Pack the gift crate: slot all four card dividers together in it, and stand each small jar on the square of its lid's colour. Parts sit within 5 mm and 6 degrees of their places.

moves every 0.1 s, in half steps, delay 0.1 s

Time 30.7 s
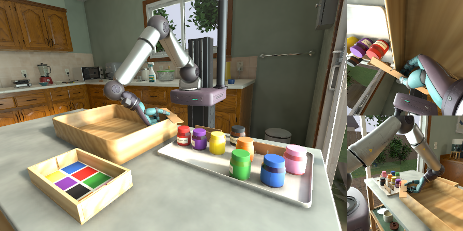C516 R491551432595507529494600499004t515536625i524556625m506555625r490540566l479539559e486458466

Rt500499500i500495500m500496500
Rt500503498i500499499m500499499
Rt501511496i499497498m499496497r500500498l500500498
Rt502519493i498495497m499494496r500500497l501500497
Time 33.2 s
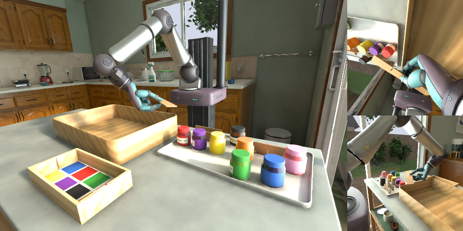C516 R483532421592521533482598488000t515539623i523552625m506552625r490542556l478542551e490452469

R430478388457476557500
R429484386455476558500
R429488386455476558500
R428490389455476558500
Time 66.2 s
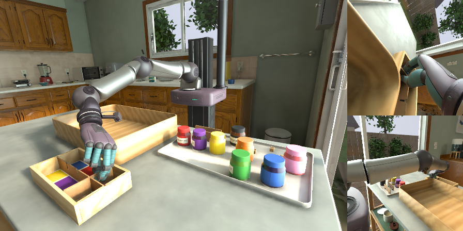C516 R449565349484590459579487440000t516540624i525552625m507553625r490543556l478542551e464499464

Re523482480
Re526482478
hold
Re526488480
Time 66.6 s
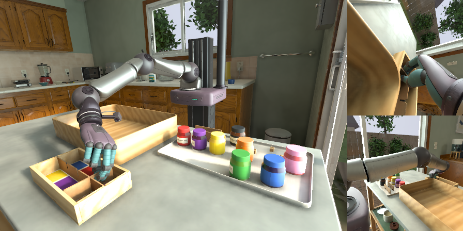C516 R449565349483590459579487440000t516540624i525552625m507553625r490543556l478542551e466496462

R501506502t503514495i497492497m499494497
R501502502t500502499i500499499m500499499e520492483
R501498502t500498500i500502500m500502500
Rt500496500i501504500m500504500
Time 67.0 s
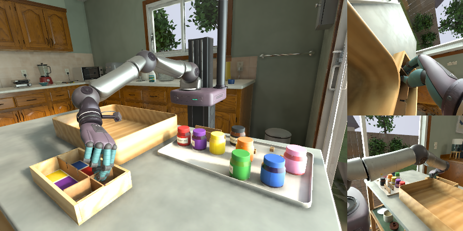C516 R449565349484590459579488441000t515539624i525553625m507553625r490543556l478542551e470494459

R499492503t500493500i501509500m500508500r500499501l500499501
R500474504t500493500i499508500r500499502
R504454507t500496500i499505500r500500505l500498503
R514434513500502500500m499501500r500499504l501498506
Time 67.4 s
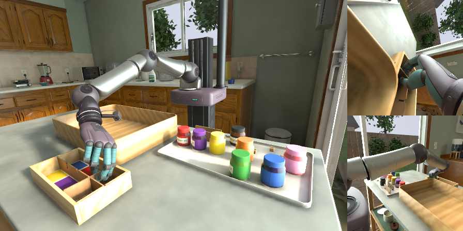C516 R449562349483590459579488441015t515532624i524562625m507561625r490542558l478541552e471491459

R534426522500508500500r500499507l501499503
R559432537500518500500
R583446551500528500500r500499505l500500502
R605464564502542499500r500500502l500500502
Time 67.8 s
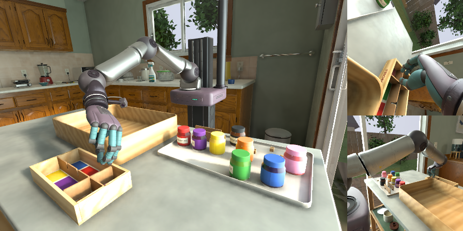C516 R456551353480590461574488434015t515532624i524562625m506561625r490540565l478540556e472473466

R614478572503556501500
R623488576503564501500l500500502
R623496576503570501500
R616500576503568501500r500500501
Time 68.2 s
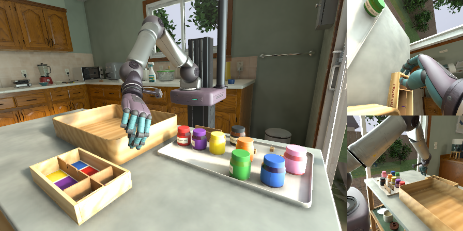C516 R475548364469590470549488414015t515532624i524562625m506561625r490540566l478540559e484452473

R610500573503566501500l501499501e666422495
R606498570500566500500e679438493
R607496567500568500500e673454499
R610496570501570502500e650470503
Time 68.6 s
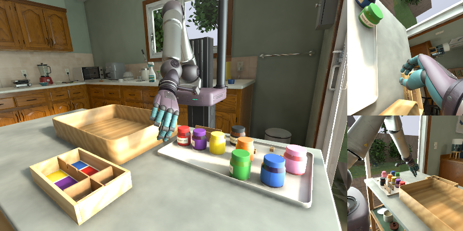C516 R493548376461591484514488402015t515532624i524562625m506561625r490540566l479539560e510441473

R612498573503572501500e620482507
R616502576504572500500
R619504577504572500500
R622508577506568499500
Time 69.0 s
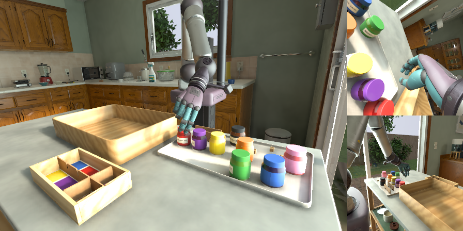C516 R511548387458591500474489404015t515532624i524562625m506561625r490540566l479539560e527438474

R622510577504564500500
R619518572504554500500
R611526567503540501500
R590536554503526501500
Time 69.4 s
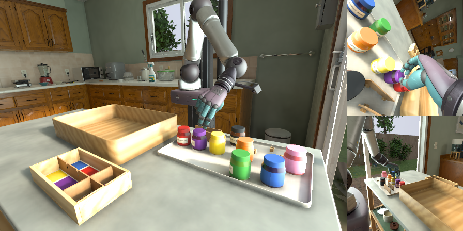C516 R530550400461591515445490417015t515532624i524562625m506561625r490540566l479539560e536441472

R561540536
R531536521e528520484
hold
hold
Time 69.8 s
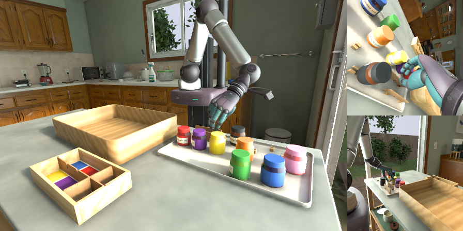C516 R538556405462591518440491420015t515532624i524562625m506561625r490540566l479539560e542444469

hold
hold
R498516501
R498534501
R498544501
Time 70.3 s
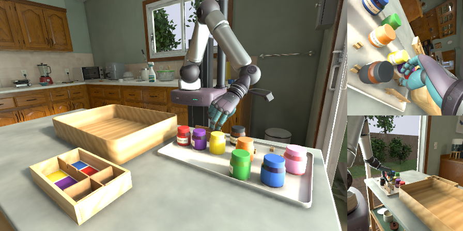C516 R538558405462591518440491420015t515532624i524562625m506561625r490540566l479539560e542445468

R499542503t500504500i499495500m500496500
R499528503
R499516503t500504500i500495500m500496500
Rt499504500i500495500m500496500
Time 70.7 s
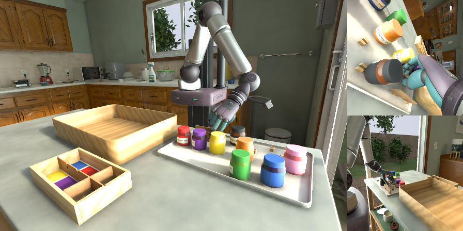C516 R537564404462590518441491420008t516535624i523558625m506558625r490540566l479539560e544448465

Rt499504500i500495500m500496500
Rt500504500i500494500m500496500
Rt500504500m500496500
Rt501505498i499497498m500499499r500500499
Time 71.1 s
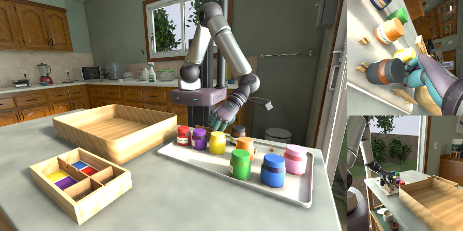C516 R537565404462591518441491420001t515538625i524553626m506554625r490540566l479539560e544449465

Rt502514495i498493497m500495497r500500497l500500498
R499500503502500499500t503523490i497489495m499491495l501500497
Rt503524489i497488494m499490494r500500497
R499498503i496487494m499489494r500500497l501501497
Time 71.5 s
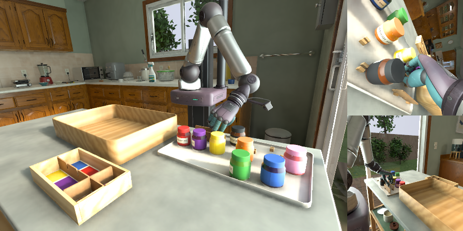C516 R537565404462591518441491420000t515540624i524553626m506553625r490540564l479539558e544449465

Rt503523490r500500497
Rr500500497l500500498
R499496503r500500497l500500498
R499482503
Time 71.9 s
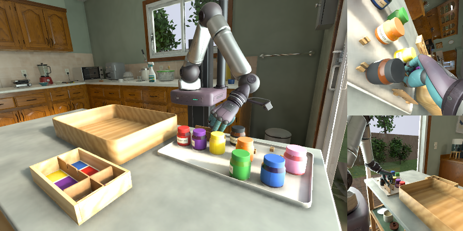C516 R537565404462591519441492420000t515540624i522553625m507553624r490540561l479539555e543449465

R499464503r500501497l500501498
R496436500
R489414497498496501500
R477400493498492501500r500501498l500501498
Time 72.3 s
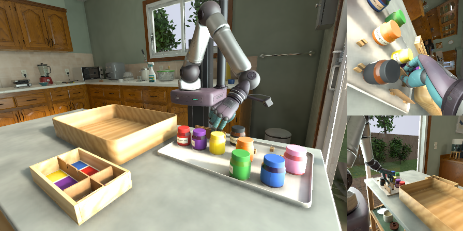C516 R537560404462591519441492420000t515540624i522553625m507553624r490541558l479540553e542446467

R462396487498484501500
R447404480498474501500e460446567
R432416475494466501500r499501499l500501499
R417432470490458503500
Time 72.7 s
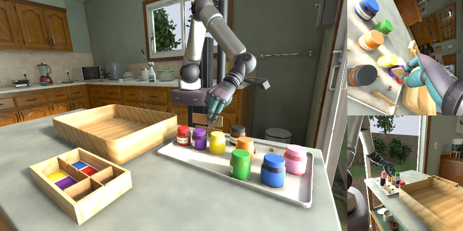C516 R531543401460591514449491415000t515540624i522553625m507553624r490542556l478541551e534436479

R408448466487454505500
R400464463486450508500
R397478463484450509500
R399488462484450509500
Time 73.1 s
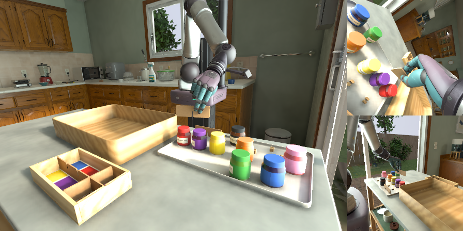C516 R516534394456590497473483405000t515540624i522553625m507553624r490542556l478542551e528431487

R401496465485452511500
R403500464487452510500e428506496
R402502467490452511500e399512494
R397502463494450510500
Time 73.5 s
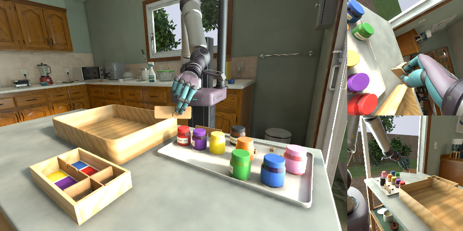C516 R500534387454586478500475403000t515540624i522553625m507553624r490542556l478542551e518431487

R396500461496450509500
R394500458502448508500
R393498456506448506500
R389494453508448507500
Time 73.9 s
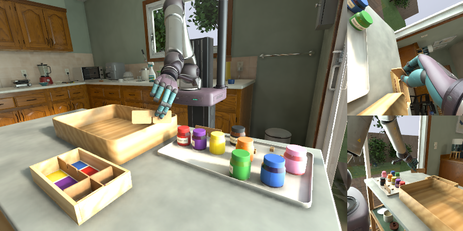C516 R484534380458584465529476407000t515540624i522553625m507553624r490542556l478542551e494437488

R385490454512450505500
R382490453513450502500
R382492453514450501500e350644509
R382500453515450498500e386650483
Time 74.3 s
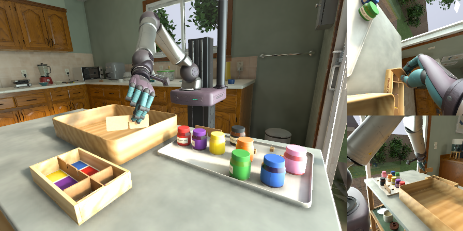C516 R467534372466586461555484418000t515540624i522553625m507553624r490542556l478542551e465456492

R386508455515452498500t502522490i498487495r500501500
R391524457514456496500
R400538459512462497500
R413558465508472498500
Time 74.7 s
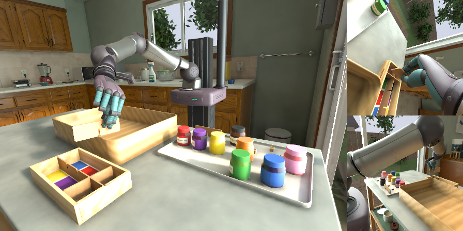C516 R448536364477589461574490434000t515540624i523552626m507553624r490543556l478542551e455478483

R430574471504480500500
R453578483
R473568493
R487546498
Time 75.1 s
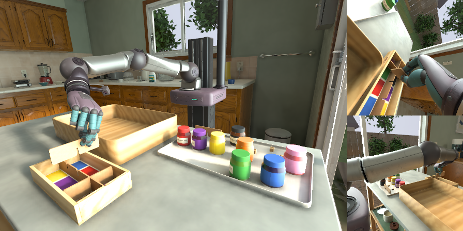C516 R437548359483591461581491442000t515540624i523552626m507553624r490543556l478542551e457494472

hold
hold
R501500502
hold
